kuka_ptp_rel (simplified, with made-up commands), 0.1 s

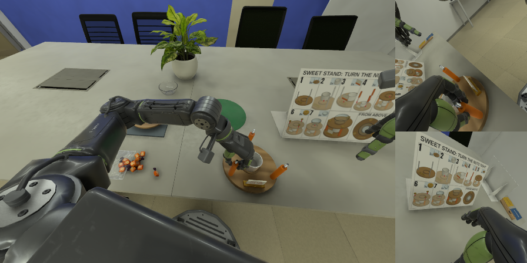R joints 76 63 -46 125 -117 115 -106, 425 -320 229, 0 0 -100, 86 -50 -1, 96, tips 15 -12 123, 21 106 124, 4 106 125, -13 107 122, -28 104 102. L joints 70 32 -72 126 76 -67 7, 323 -25 98, 1 -3 -100, -11 99 -3, 11, tips 15 -33 124, 24 -60 125, 6 -57 126, -10 -43 56, -22 -42 51. Torso joints 295. Base. Head 20 50. Camera 93 25 509, 60 22 -77, 34 -94 0

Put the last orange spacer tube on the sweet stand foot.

L: GRIP(12.0)
L: SET_thumb({thumb_x -0.4, thumb_y 4.6, thumb_z 1.0})
L: SET_index({index_x 0.5, index_y -3.6, index_z 1.1})
L: SET_middle({middle_x 0.0, middle_y -3.1, middle_z 1.0})
